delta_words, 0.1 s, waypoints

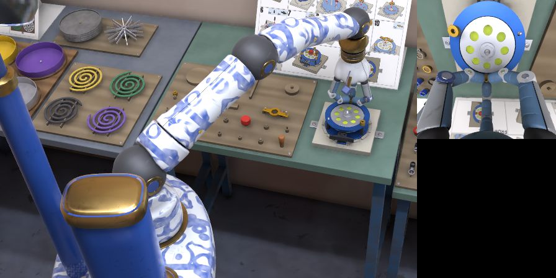R 246 1264 1342, 1 100 0, -67 1 74, 8, tips 0 -12 132, 10 5 132, -10 6 132. Base. Camera 1317, -7 71 70, 99 10 0

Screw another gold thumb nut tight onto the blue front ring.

R right 0 cw 31 tipleft 1 close 8t500503498i493497496m507495495 B501500500
